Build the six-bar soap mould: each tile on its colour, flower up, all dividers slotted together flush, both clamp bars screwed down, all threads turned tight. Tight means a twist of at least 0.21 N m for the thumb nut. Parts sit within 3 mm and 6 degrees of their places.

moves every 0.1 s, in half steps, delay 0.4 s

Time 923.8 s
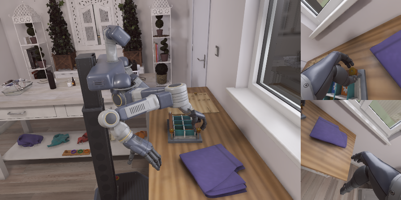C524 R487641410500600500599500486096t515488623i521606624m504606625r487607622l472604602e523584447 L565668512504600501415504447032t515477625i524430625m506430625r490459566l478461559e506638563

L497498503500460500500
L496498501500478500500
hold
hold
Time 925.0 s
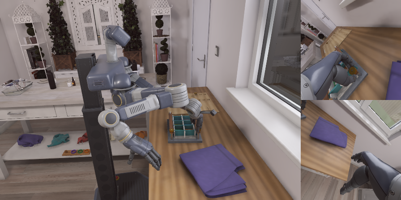C524 R487641410500600500599500486096t515488623i521606624m504606625r487607622l472604602e523584447 L565668512502600504463504407025t515473624i524433625m506433625r490460566l478461560e504622546

L499498501500596500500t502472491i498509497m499510495r500500497l501500497e505556595
L496498501500602500500t504464486i498515494m499515493
L499498501499606499500t503467486i498516494r500500497
L499496501499606499500i498519493m500514494r500500497l501500498e493528590
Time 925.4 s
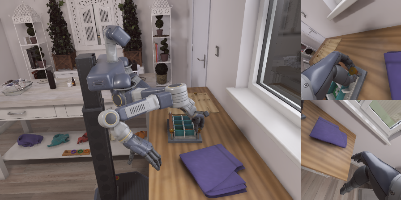C524 R487641410500600500599500486096t515488623i521606624m504606625r487607622l472604602e523584447 L565668513503600503431504428023t515475624i524436625m506437625r490460566l478461560e506635558

L499496501500606500500t502469487l501500498
L499498501500606500500t502471488i497518493m500513494r500500497l500500498
L497496500497604500500t502474490i496516494m500512495r500500497l500500498
L497496500499600501500t502477492i497513496m500510496l500500498
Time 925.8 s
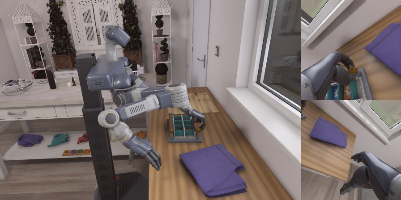C524 R487641410500600500599500486096t515488623i521606624m504606625r487607622l472604602e523584447 L564669513504600501400504496017t516470624i524436625m505439624r490460563l479461557e505647579

L497498500499598501500t502479493r500499497l500499498
L496498501499600501500t502480493m500510496
L496498501500602503500t502480494i498513496m500509497l500499499
L496498501500594503500t502482494i498512496r499499499l500499499
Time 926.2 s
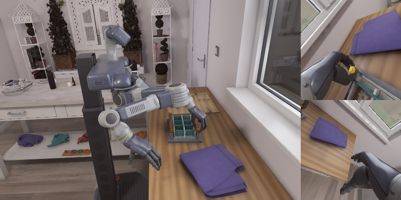C524 R487641410500600500599500486096t515488623i521606624m504606625r487607622l472604602e523584446 L565669513503600498428504569017t515469624i524436625m506438624r490460560l479461554e505648594

L496498501499578501500t502480494i498513496m500509496
L494498503500568500500t502481494i498512496r499499499l500499499
L493496501500558500500t502480494r500498499
L493496501500534503500
